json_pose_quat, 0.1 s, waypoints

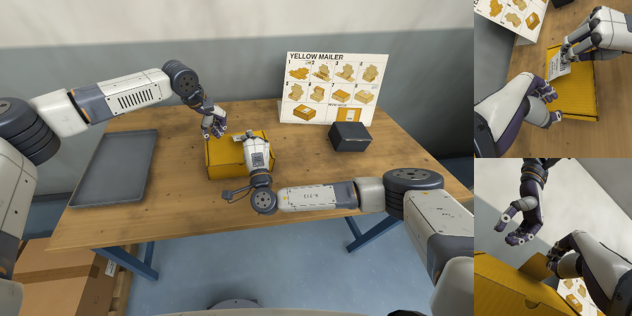R 596 -46 139, 93 11 -35, 35 5 94, 0, tips 15 43 124, 24 53 125, 6 53 125, -10 42 56, -22 42 51. L 613 64 145, -13 17 -98, -59 78 21, 24, tips 15 -27 124, 21 -66 125, 4 -67 125, -12 -67 122, -27 -69 109. Base. Head -2 49. Camera 128 -3 580, 66 -2 -75, -3 -100 0
{"right": {"position": [0.596, -0.046, 0.139], "rotation": [0.379, 0.543, 0.616, 0.427], "gripper": 0.000, "thumb": [0.015, 0.043, 0.124], "index": [0.024, 0.053, 0.125], "middle": [0.006, 0.053, 0.125], "ring": [-0.010, 0.042, 0.056], "little": [-0.022, 0.042, 0.051]}, "left": {"position": [0.613, 0.064, 0.145], "rotation": [0.034, 0.317, -0.942, -0.100], "gripper": 0.024, "thumb": [0.015, -0.027, 0.124], "index": [0.021, -0.066, 0.125], "middle": [0.004, -0.067, 0.125], "ring": [-0.012, -0.067, 0.122], "little": [-0.027, -0.069, 0.109]}, "base": [0.000, 0.000, 0.000], "head": [-0.033, 0.850]}

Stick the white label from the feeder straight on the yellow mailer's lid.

{"right": {"position": [0.583, -0.047, 0.110], "rotation": [0.357, 0.557, 0.632, 0.403], "thumb": [0.017, 0.056, 0.119], "index": [0.022, 0.047, 0.122], "middle": [0.005, 0.045, 0.121], "ring": [-0.011, 0.043, 0.056]}, "left": {"position": [0.612, 0.064, 0.145], "rotation": [0.036, 0.320, -0.942, -0.098], "thumb": [0.015, -0.027, 0.125], "index": [0.021, -0.067, 0.125], "middle": [0.004, -0.066, 0.125]}, "head": [-0.030, 0.841]}
